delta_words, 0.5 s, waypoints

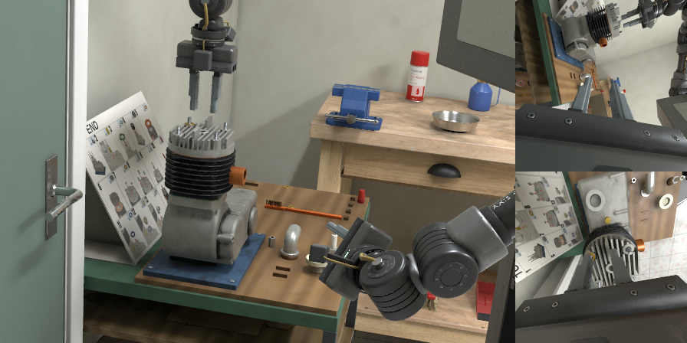R -75 403 1652, -1 100 0, 98 1 -20, 30. L 152 512 1262, -35 9 93, 47 -84 25, 30. Base. Camera 1542, 2 31 95, 100 -8 0

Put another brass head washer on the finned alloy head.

R right 135 up 10 away 38 ccw 4 tipright 1 L up 1 away 1 tipaway 0 B500500500
